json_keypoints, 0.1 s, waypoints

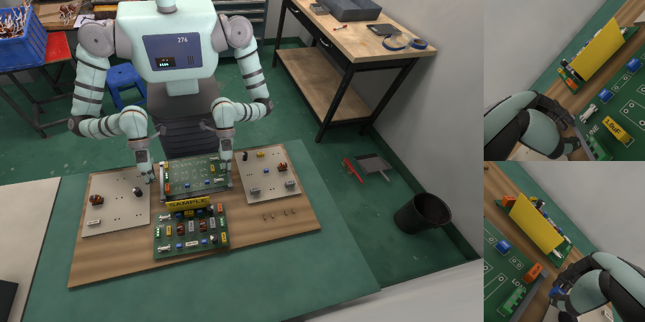R 430 -144 94, 2 0 -100, 100 -5 2, 8, tips 13 29 104, 21 48 106, 6 50 105. L 427 112 85, 2 -1 -100, -100 2 -2, 18, tips 12 -24 104, 20 -55 105, 6 -55 105. Base. Camera 897 32 757, -57 17 -80, 23 97 5
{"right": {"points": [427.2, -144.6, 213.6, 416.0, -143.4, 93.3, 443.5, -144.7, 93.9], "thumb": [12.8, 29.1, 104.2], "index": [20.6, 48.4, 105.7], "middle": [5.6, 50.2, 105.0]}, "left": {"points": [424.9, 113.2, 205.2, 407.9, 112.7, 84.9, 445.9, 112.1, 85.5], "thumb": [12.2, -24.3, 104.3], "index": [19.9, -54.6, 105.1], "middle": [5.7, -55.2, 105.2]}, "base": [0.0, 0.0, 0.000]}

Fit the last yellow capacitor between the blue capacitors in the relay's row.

{"right": {"points": [395.3, -94.7, 207.2, 385.6, -95.9, 87.2, 405.6, -95.9, 87.2], "thumb": [14.8, 40.1, 101.2], "index": [19.2, 42.1, 103.6], "middle": [4.6, 45.2, 103.0]}, "left": {"points": [403.4, 166.7, 203.8, 386.8, 167.0, 83.5, 424.5, 166.4, 84.2], "thumb": [12.4, -23.7, 104.4], "index": [19.9, -54.4, 105.1], "middle": [5.7, -55.3, 105.1]}, "base": [0.2, 0.8, 0.001]}
